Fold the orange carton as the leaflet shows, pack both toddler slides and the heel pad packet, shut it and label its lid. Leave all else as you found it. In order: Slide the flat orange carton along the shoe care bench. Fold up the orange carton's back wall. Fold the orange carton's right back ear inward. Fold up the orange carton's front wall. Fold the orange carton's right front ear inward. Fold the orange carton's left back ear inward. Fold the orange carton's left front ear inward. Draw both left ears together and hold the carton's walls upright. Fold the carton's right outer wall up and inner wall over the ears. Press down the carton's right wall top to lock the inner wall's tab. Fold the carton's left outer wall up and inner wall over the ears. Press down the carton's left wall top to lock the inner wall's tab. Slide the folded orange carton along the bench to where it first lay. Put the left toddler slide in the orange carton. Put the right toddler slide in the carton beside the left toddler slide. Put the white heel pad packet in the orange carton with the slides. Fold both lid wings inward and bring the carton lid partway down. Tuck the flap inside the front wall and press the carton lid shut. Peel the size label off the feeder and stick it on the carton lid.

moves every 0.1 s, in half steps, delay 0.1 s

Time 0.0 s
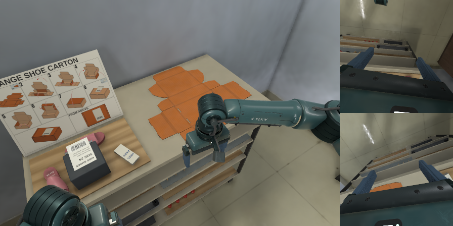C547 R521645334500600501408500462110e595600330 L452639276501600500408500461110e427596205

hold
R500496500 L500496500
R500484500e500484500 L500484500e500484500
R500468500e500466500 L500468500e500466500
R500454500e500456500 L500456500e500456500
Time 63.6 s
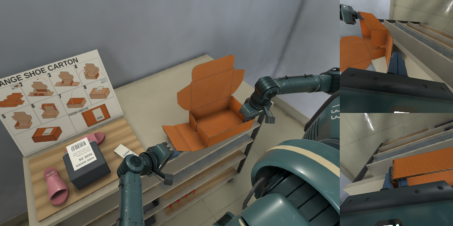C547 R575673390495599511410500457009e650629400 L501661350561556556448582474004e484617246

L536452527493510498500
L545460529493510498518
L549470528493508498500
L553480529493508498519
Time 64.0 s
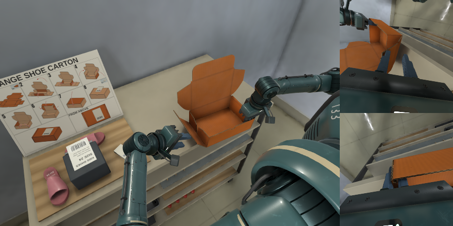C547 R575673390495599511410500457009e650629400 L510650357566558548447581474035e481618254

L557492528493508498500
L560498529492508502517
L560506529489508507500
L555512528489506511507
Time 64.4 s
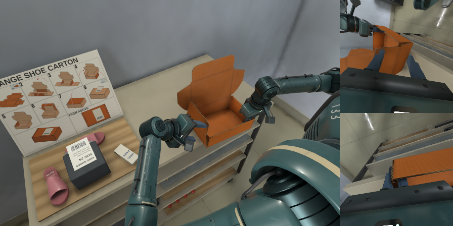C547 R575673390495599511410500456009e650628400 L525649364568562538444578472061e481625268

L546518523486504518500
L531520516487502522504
L520524511487500528500
R500502500 L512528505486500533500
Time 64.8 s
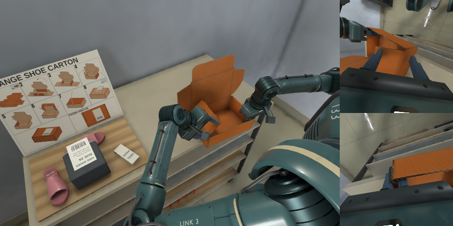C547 R575673390495599511410500456009e650628400 L532653368557577529431564466069e482627280

L507528502489498534500
L502526501491498536492
L501522502491498536500
L498520501489498536486
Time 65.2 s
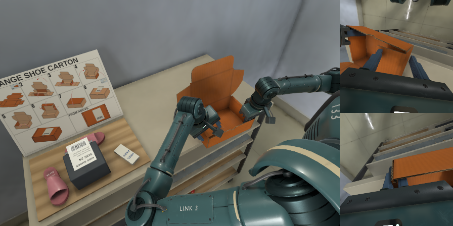C547 R575673390495599512410500456009e650628400 L533659368534591523417541461069e483626289

L498520499489498536500
L498520499491498536483
L498522499491498536500e513496548
L500526500490496534489e517498549
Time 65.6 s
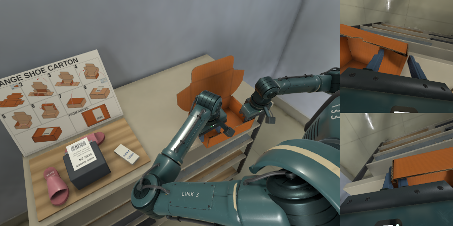C547 R575673390495599512410500456009e650628400 L533663368511598517411517458057e484626297

L500538500492496525500
L500544500493498514487
L495532495496500507500
L493514496500502500482
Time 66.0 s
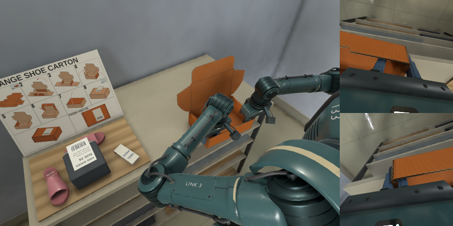C547 R575673391495599512410501456009e650629400 L532670368494599511411499455039e488627304

L490506494
L490502494500500500490
L488502495498500501490
L488502495499500502490
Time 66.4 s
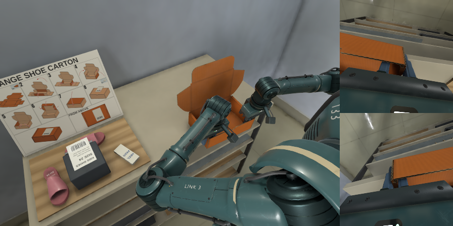C547 R575673390495599512410500456009e650629400 L530670367495599512410501456023e486627301

L488504493499500502490
L488504493499500502490
L490506494497500503491
L493506498497498503493
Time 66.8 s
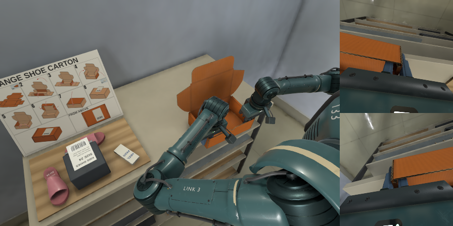C547 R575673390495599512410500456009e650629400 L529670366496599512410501456012e486627300

L496506499499498502495
L498506499499500502495
R502502499498500501519 L498504499498500501495
hold
